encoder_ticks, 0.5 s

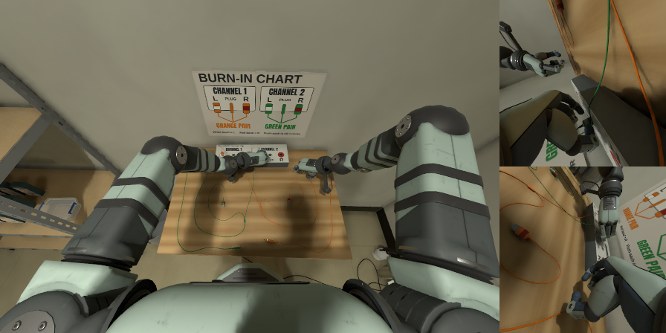R joints 105 19 -2 89 -32 2 -76, 525 -223 37, 12 -8 -99, 54 84 0, 13, tips 14 21 91, 14 57 92, 5 37 62, -9 34 56. L joints 86 -4 13 63 -36 20 -121, 618 -44 53, 83 -14 -53, 16 99 -1, 13, tips 14 -21 91, 14 -58 92, 5 -36 62, -8 -34 56. Torso joints 805. Base. Head 0 57. Camera 126 -1 724, 54 0 -84, 0 -100 0
3239,2263,2020,3058,1688,2069,1187,13,14,21,91,14,57,92,5,37,62,-9,34,56,3028,1998,2200,2767,1635,2279,670,13,14,-21,91,14,-58,92,5,-36,62,-8,-34,56,805,0,0,2048,2047,2699

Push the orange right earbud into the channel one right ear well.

3244,2263,2018,3040,1668,1951,1210,13,14,21,91,14,57,92,5,37,62,-9,34,55,3158,2063,2225,3080,1654,2397,670,13,15,-21,91,14,-57,92,5,-36,62,-8,-34,55,804,0,0,2048,2047,2698
